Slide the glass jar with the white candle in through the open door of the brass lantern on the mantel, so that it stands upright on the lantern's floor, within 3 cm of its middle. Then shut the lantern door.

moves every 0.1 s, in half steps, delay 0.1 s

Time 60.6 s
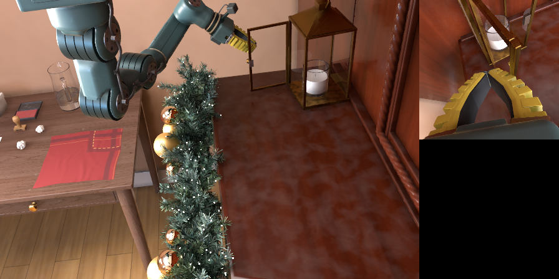C540 R517677560579562498496501400000e437654498

R531502419498486500500
R543502427498486500500
R551502435500488498500
R558500450500488498500
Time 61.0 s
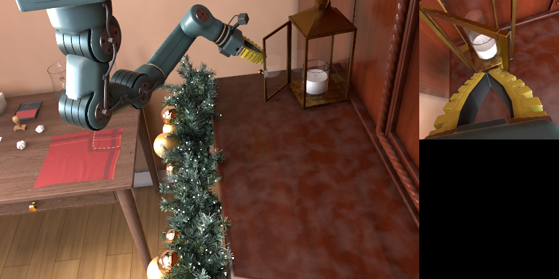C540 R526677544579562506507501400000e435656485

R560500462500488500500
R557498477500490500500
R546500487500492500500
R538500495500494498500
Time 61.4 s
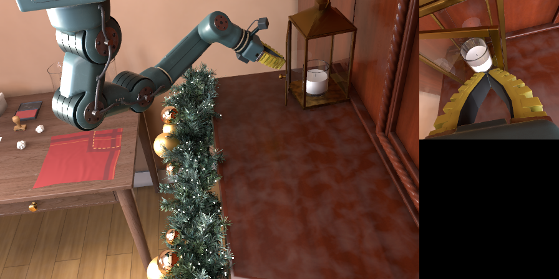C540 R537677538578562511514500401000e437656483

R532500498500496498500
R525500501500496500500
R521500502500496500500
R516500501
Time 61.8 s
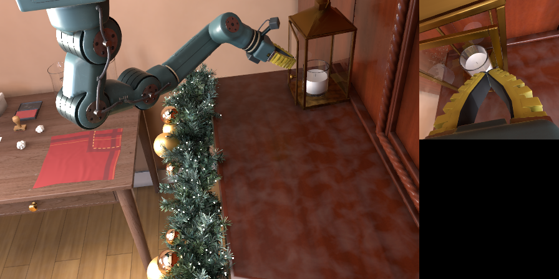C540 R543677538578561514518500402000e440655485

R515500501500498500500
hold
hold
hold
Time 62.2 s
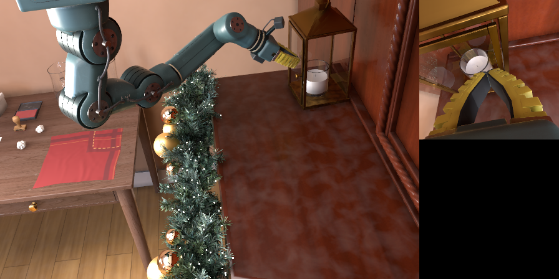C540 R546677538577561515519500402000e442654486

hold
R473498495500500500510
R443494489500500500540
R419488483500500500540
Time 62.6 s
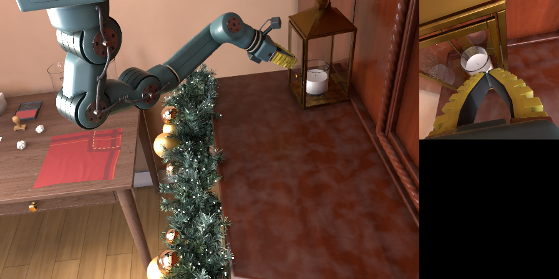C540 R542677537577561515519500402006e441655485

R411478481500500500540
R417480481500500500540
R436484486500500500540
R466490492500500500540
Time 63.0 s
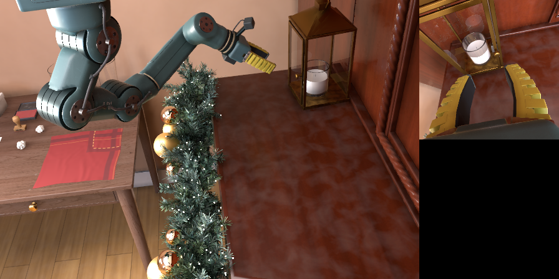C540 R524673534578561515519500402058e430656475

R487496498
Re509542515
hold
hold
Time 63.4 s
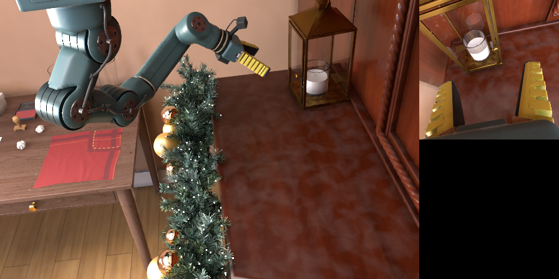C540 R521672533578561516519501402092e428658473

Re504518509
Re506520509
Re506520509
hold
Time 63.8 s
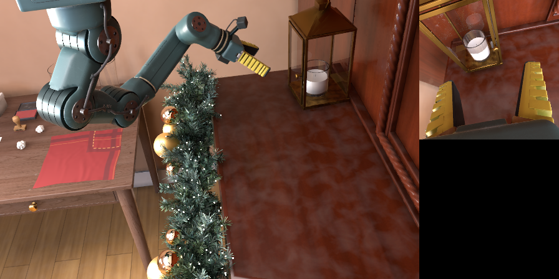C540 R521672533578561515519500402092e428658473

hold
hold
hold
hold
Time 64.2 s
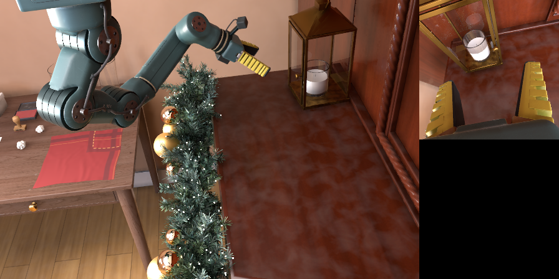C540 R521672533578561515519500402092e428658473

hold
hold
hold
hold
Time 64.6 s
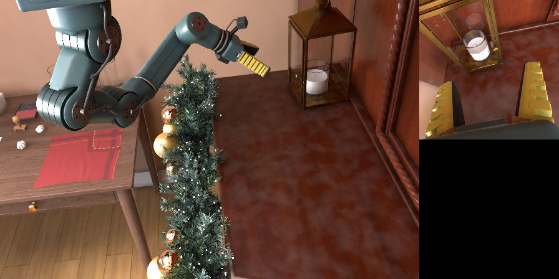C540 R521672533578561515519500402092e428658473

hold
hold
hold
hold
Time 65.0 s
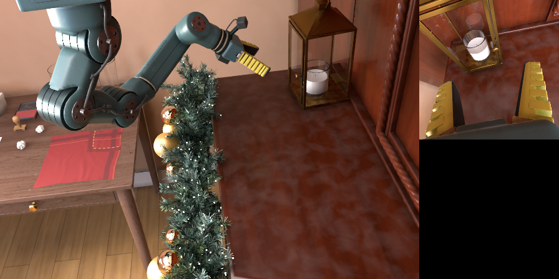C540 R521672533578561515519500402092e428658473

done
